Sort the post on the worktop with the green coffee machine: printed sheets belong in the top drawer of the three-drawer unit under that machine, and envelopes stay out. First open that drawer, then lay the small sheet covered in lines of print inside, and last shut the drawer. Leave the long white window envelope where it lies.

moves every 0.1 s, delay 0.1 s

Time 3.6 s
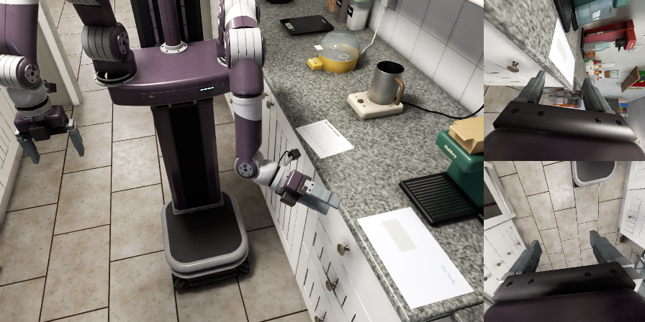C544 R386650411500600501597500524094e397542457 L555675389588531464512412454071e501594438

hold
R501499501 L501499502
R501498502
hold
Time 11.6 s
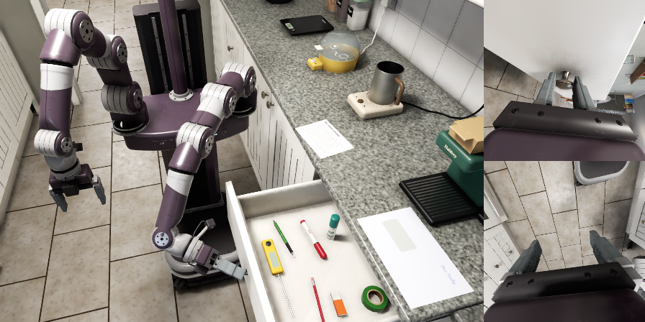C544 R386697411500600501597500524094e397590458 L497722368589531467513412454035e466662438

hold
L500500496499502501522
hold
hold
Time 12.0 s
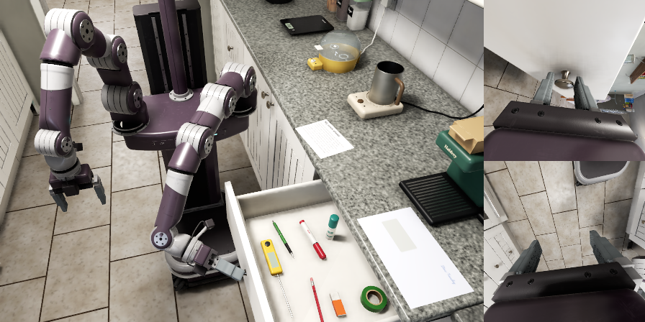C544 R386698411500600501597500524094e397590458 L497722368589531466513412454055e465662438

hold
L499497502500501500500
L491494504
L483489507499500500504
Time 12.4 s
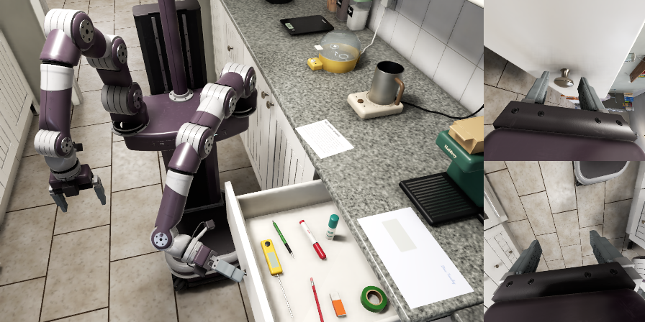C544 R386698411500600501597500524094e397590458 L497722367588531465512412454057e465661438

L478479516497496501500
L479469525495491501500
L486461532493487502500
L494457536492484503500
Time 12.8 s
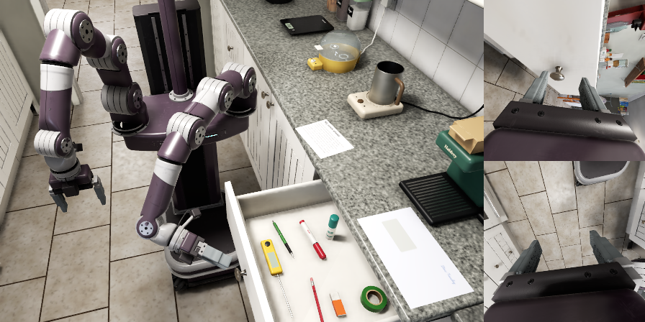C544 R386698411500600501597500524094e397590458 L488713375590530470516410460061e460654440

L498456537491482503500
L499456537491481503500
L498456538491481503500
L498456538491482503500
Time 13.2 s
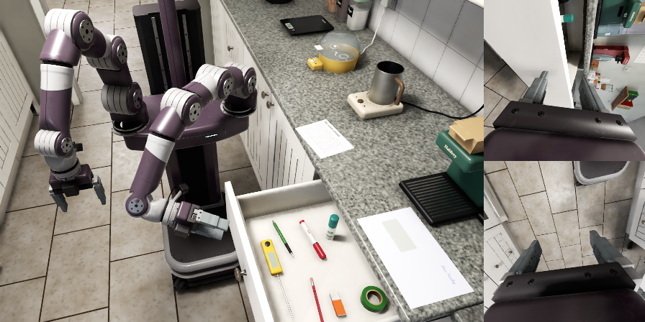C544 R386698411500600501597500524094e397590458 L487695389594532487528407477061e458638445

L500456540490481503500
L505459541491481503503
L514464543492484503500
L524471544494486503500
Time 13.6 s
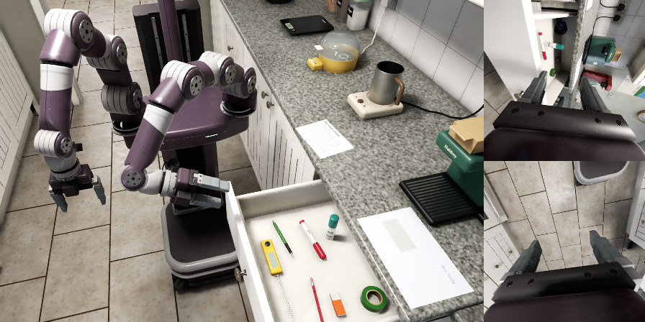C544 R386698411500600501597500524094e397590458 L487678405593536506536407497064e460622451

L535481543496490504500
L541490540498493504503
L545496537499496503500
L546498536499497503500
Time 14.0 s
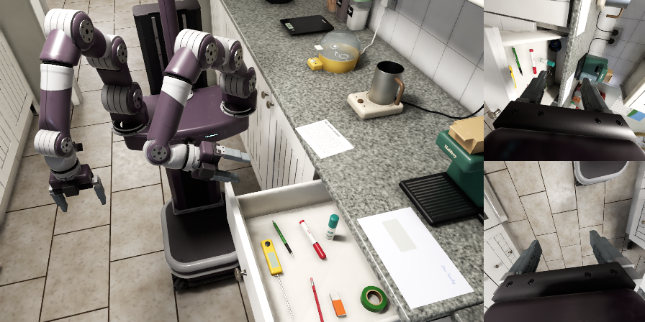C544 R386698411500600501597500524094e397590458 L502671421590541514540409507067e470605460

L547499536500497504500
L547499536500497504504
L547499536499498504500
L547499536499498503500
